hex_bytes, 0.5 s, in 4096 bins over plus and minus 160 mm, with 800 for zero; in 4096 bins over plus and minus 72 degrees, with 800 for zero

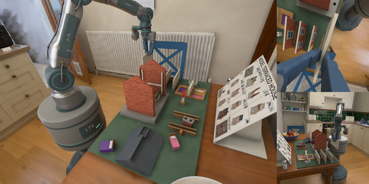R 31 370 970, 1 100 0, -90 1 44, 7. Base. Camera 1341, -5 57 82, 100 9 0

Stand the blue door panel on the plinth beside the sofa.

BB7784407800800800FE9800800800
